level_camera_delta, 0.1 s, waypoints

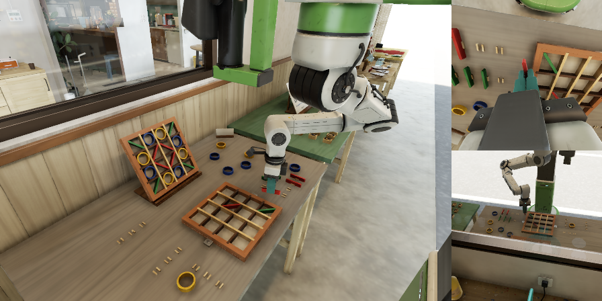R 176 579 709, 3 100 0, -30 1 -95, 6. Base. Camera 650, 1 51 86, 100 -2 0

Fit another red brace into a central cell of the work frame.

R446500454499480498494 B500500500
